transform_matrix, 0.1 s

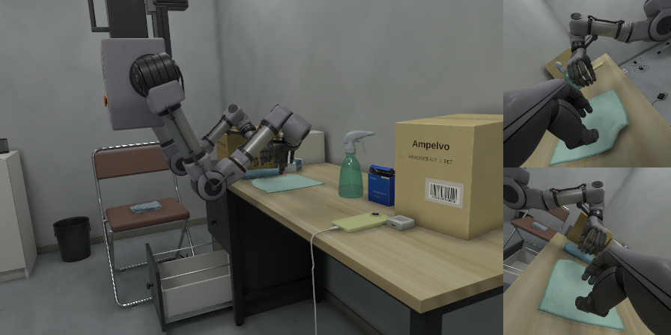R 459 -83 836, 1 32 -95, 23 92 31, 31, tips 15 24 124, 23 70 125, 5 70 125, -13 70 121, -33 71 109. L 459 94 835, 0 -31 -95, -23 92 -30, 31, tips 15 -24 125, 22 -69 125, 5 -70 125, -13 -70 122, -33 -71 109. Base. Camera -122 -1295 1108, 36 91 -19, 93 -37 -6
right matrix: -0.973 0.233 0.005 0.459 0.222 0.923 0.315 -0.083 0.068 0.308 -0.949 0.836; gripper: 0.031; thumb: 0.015 0.024 0.124; index: 0.023 0.070 0.125; middle: 0.005 0.070 0.125; ring: -0.013 0.070 0.121; little: -0.033 0.071 0.109
left matrix: -0.972 -0.234 0.002 0.459 -0.223 0.923 -0.313 0.094 0.072 -0.305 -0.950 0.835; gripper: 0.031; thumb: 0.015 -0.024 0.125; index: 0.022 -0.069 0.125; middle: 0.005 -0.070 0.125; ring: -0.013 -0.070 0.122; little: -0.033 -0.071 0.109
base: 0.000 0.000 0.000

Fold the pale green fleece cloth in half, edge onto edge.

right matrix: -0.969 0.246 -0.005 0.504 0.236 0.935 0.264 -0.088 0.070 0.255 -0.964 0.847; gripper: 0.027; thumb: 0.015 0.026 0.124; index: 0.023 0.069 0.125; little: -0.033 0.070 0.109
left matrix: -0.970 -0.243 -0.005 0.504 -0.233 0.936 -0.263 0.098 0.069 -0.253 -0.965 0.846; gripper: 0.030; index: 0.023 -0.069 0.125; middle: 0.005 -0.069 0.125; ring: -0.013 -0.070 0.121; little: -0.033 -0.070 0.109
